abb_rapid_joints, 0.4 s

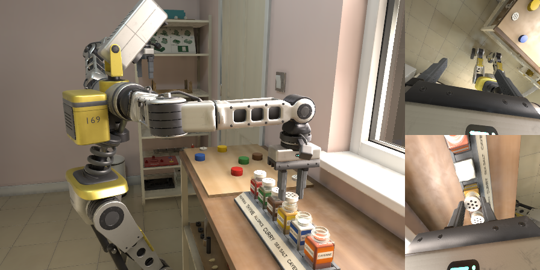R joints 78 109 -77 84 -87 92 -91, 229 -645 125, -1 0 -100, -92 39 0, 35. L joints 159 60 -114 114 -44 110 -125, 280 259 360, 0 0 -100, 0 -100 0, 110. Torso joints 408. Base. Camera -340 -1083 452, 56 79 -25, 82 -58 0
T_ROB_R: MoveAbsJ [78.2,108.7,-77.2,84.4,-86.6,92.2,-90.8], vmax, fine, tool0;
T_ROB_R: g_MoveTo 35.4;
T_ROB_L: MoveAbsJ [158.7,59.5,-113.7,113.7,-44.5,110.4,-124.6], vmax, fine, tool0;
T_ROB_L: g_MoveTo 110.0;
Set_torso [408.5];
Set_base [0.0,0.0,0.0];

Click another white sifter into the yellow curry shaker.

T_ROB_R: MoveAbsJ [79.5,108.9,-78.8,84.7,-86.9,91.8,-90.7], vmax, fine, tool0;
T_ROB_R: g_MoveTo 25.4;
T_ROB_L: MoveAbsJ [158.7,59.5,-113.7,113.6,-44.4,110.5,-124.6], vmax, fine, tool0;
